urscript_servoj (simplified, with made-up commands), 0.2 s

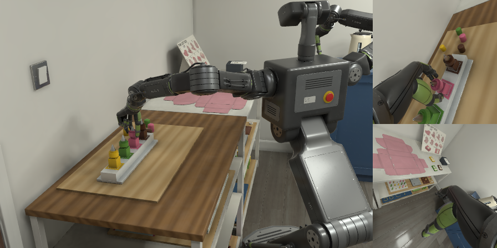R joints -1 114 33 122 -78 74 -136, 382 -306 314, 0 0 -100, 100 0 0, 96, tips 15 -12 123, 21 106 124, 4 106 125, -13 107 122, -28 104 102. L joints 62 129 -82 100 117 -38 -20, 218 651 114, 0 0 -100, -96 -29 0, 45, tips 15 -17 125, 24 -77 126, 6 -77 125, -10 -40 63, -21 -39 56. Torso joints 343. Base. Camera -1220 925 707, 88 -31 -36, -34 -94 -3
right: servoj([-0.0197, 1.9921, 0.5731, 2.1240, -1.3550, 1.2883, -2.3700])
right: rq_move(0)
right: set_thumb([0.015, -0.012, 0.123])
right: set_index([0.021, 0.106, 0.124])
right: set_middle([0.004, 0.106, 0.125])
right: set_ring([-0.013, 0.107, 0.122])
right: set_little([-0.028, 0.104, 0.102])
left: servoj([1.0778, 2.2475, -1.4287, 1.7489, 2.0499, -0.6600, -0.3529])
left: rq_move(135)
left: set_thumb([0.015, -0.017, 0.125])
left: set_index([0.024, -0.077, 0.126])
left: set_middle([0.006, -0.077, 0.125])
left: set_ring([-0.010, -0.040, 0.063])
left: set_little([-0.021, -0.039, 0.056])
set_torso([0.343])
set_base([0.000, 0.000, 0.0000])

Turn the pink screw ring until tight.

right: servoj([-0.0197, 1.9927, 0.5741, 2.1227, -1.3534, 1.2887, -2.3707])
left: servoj([0.8141, 2.3013, -1.3632, 1.8497, 1.9054, -0.4471, 0.1077])
left: rq_move(137)
left: set_thumb([0.015, -0.018, 0.125])
left: set_ring([-0.010, -0.040, 0.065])
left: set_little([-0.021, -0.039, 0.058])
set_base([0.000, 0.000, -0.0003])
